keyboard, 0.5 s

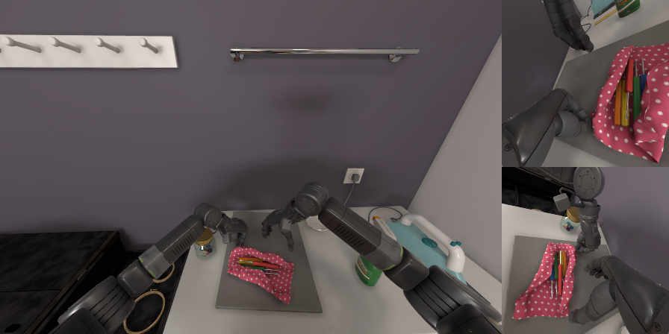R 90 474 394, 10 99 -9, -75 13 65, 84, tips 15 -3 125, 21 96 126, 4 96 125, -13 97 121, -28 97 106. L -47 582 469, 0 100 0, -83 0 -55, 0, tips 12 -43 125, 17 -50 125, 6 -45 63, -10 -43 56, -22 -42 51. Base. Camera 822, 0 45 90, 100 0 0

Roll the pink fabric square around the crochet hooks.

L> a4 w30
